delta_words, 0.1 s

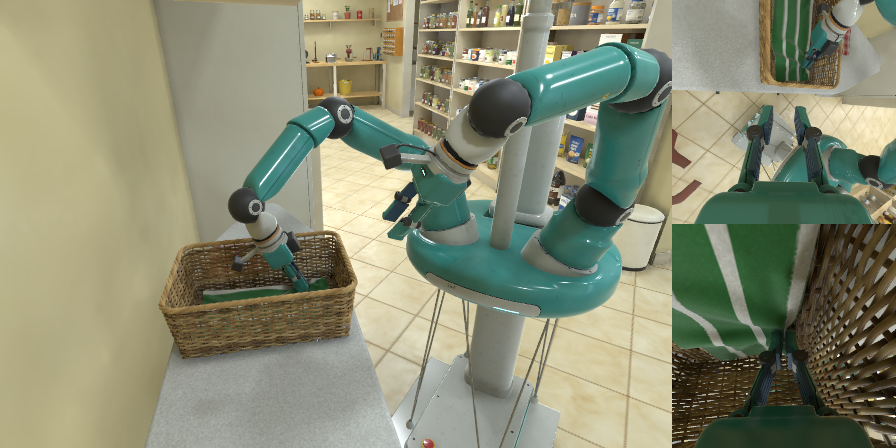R -95 518 766, 39 91 15, -19 -8 98, 4. L 90 283 588, -48 82 32, -13 -43 89, 28. Camera 1426, -1 43 90, 100 3 0

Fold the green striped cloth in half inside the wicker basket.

R down 3 near 2 tipaway 0 open 1 L right 0
